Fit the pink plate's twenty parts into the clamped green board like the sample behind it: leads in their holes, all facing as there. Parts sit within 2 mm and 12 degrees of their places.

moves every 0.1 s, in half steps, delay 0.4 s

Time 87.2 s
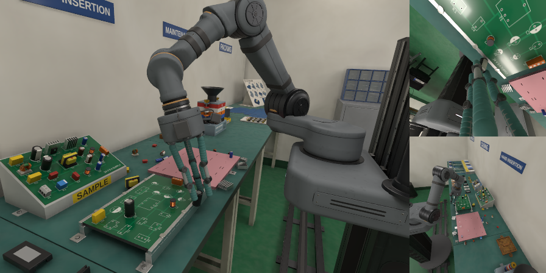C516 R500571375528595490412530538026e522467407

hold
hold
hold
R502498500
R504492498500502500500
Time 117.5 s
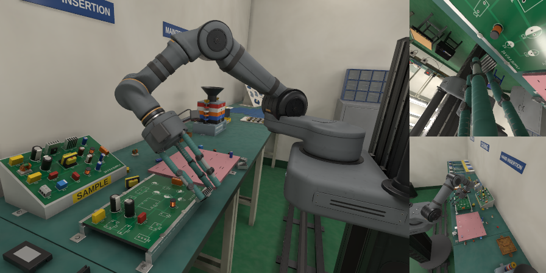C516 R504569375568569473439572532040e501484410

R490494504513500529500e552462501
R490496506516500533507
R490496504516500535500
R490498504516500537500
R494500504518500539500
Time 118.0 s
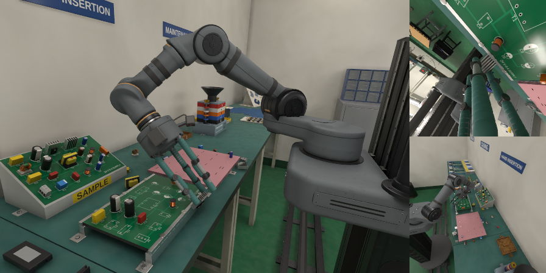C516 R501570375564572474434569529040e501485409

R496502504518500541500
R498504502520500543500
R498504502518500541500
R498502500511500525500
hold
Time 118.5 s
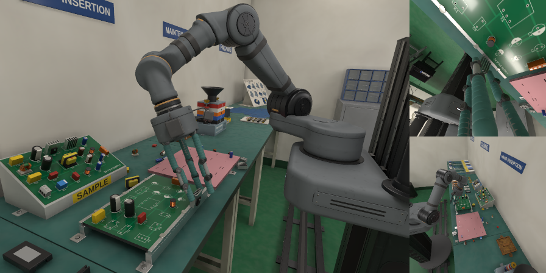C516 R500570375536592487415539536040e519472408

hold
hold
R498498502500500502500
hold
R500498500
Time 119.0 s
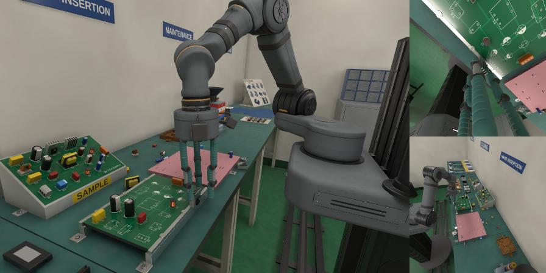C516 R500571376509600498408509539040e533466407

R504496498
R504484498
R502468498
R480460501500500498500
R444462503498500496500
